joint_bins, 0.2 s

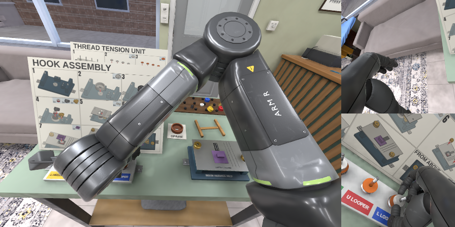R joints 130 12 -109 127 -97 91 -40, 384 -34 32, 0 0 -100, 89 -46 0, 11, tips 18 28 106, 18 64 108, 6 43 68, -10 41 60, -21 40 55. L joints 132 68 -67 100 92 -109 32, 419 370 312, 0 0 -100, -100 0 0, 96, tips 15 12 123, 21 -106 124, 4 -106 125, -13 -107 122, -28 -104 102. Torso joints 184. Base. Head -29 32. Camera 153 -41 415, 65 -41 -64, -48 -88 8

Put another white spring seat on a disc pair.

138 134 133 129 138 128 120 40 127 127 128 127 130 128 128 128 128 128 128 128 128 128 128 128 128 128 128 128 128 128 255 128 128 128 128 128 128 128 128 128 128 128 128 128 128 128 128 128 128 128 128 128
